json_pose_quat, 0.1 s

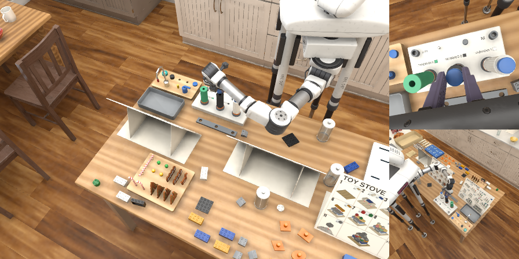R 258 -467 1023, -36 13 -92, 34 94 0, 28. Base. Camera 1329 -351 2249, -55 -14 -82, -14 99 -8
{"arm": {"position": [0.258, -0.467, 1.023], "rotation": [0.195, -0.167, -0.966, -0.034], "gripper": 0.028}, "base": [0.000, 0.000, 0.000]}

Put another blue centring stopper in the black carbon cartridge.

{"arm": {"position": [0.258, -0.467, 1.021], "gripper": 0.000}}
